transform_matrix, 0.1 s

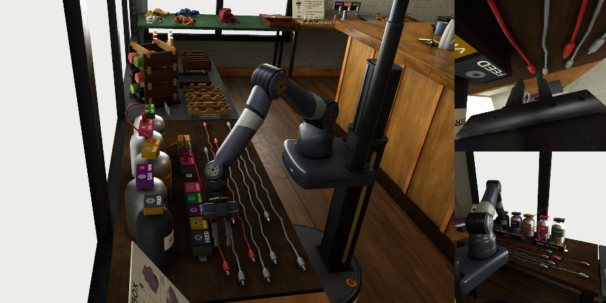R 508 424 64, -1 70 -71, -100 -2 0, 28. Base. Camera 698 1295 891, -18 -85 -49, -98 17 6
matrix: 0.014 -1.000 -0.014 0.508 -0.709 -0.020 0.705 0.424 -0.705 0.000 -0.709 0.064; gripper: 0.028
base: 0.000 0.000 0.000

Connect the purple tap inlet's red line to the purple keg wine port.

matrix: 0.016 -1.000 -0.018 0.507 -0.710 -0.024 0.704 0.429 -0.704 0.001 -0.710 0.060; gripper: 0.025
